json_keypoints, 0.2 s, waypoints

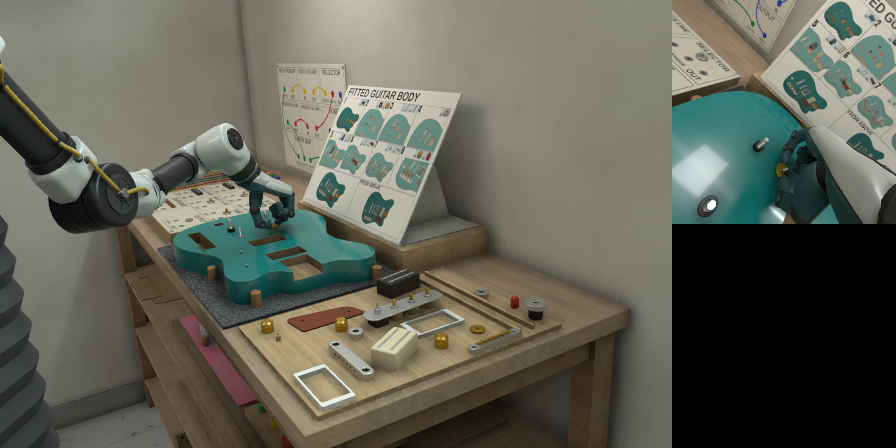R 571 -379 894, 1 0 -100, 76 -65 1, 5, tips 14 33 108, 22 62 109, 7 44 72, -10 42 64, -22 41 58. Base. Camera -585 -780 1272, 93 22 -30, 20 -98 -7
{"arm": {"points": [569.7, -379.2, 1013.8, 561.1, -371.1, 893.7, 580.5, -387.5, 893.9], "thumb": [13.6, 32.6, 107.6], "index": [22.3, 61.9, 108.6], "middle": [6.5, 44.2, 72.0], "ring": [-10.0, 41.8, 63.7], "little": [-22.0, 40.6, 57.8]}, "base": [0.0, 0.0, 0.000]}

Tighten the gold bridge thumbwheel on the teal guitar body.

{"arm": {"points": [571.7, -379.9, 1013.1, 561.8, -371.8, 893.1, 580.9, -388.0, 893.0], "thumb": [19.7, 30.0, 107.0], "index": [18.1, 62.5, 108.1], "middle": [6.5, 44.2, 71.2], "little": [-21.5, 40.6, 57.0]}, "base": [0.0, -0.2, 0.001]}
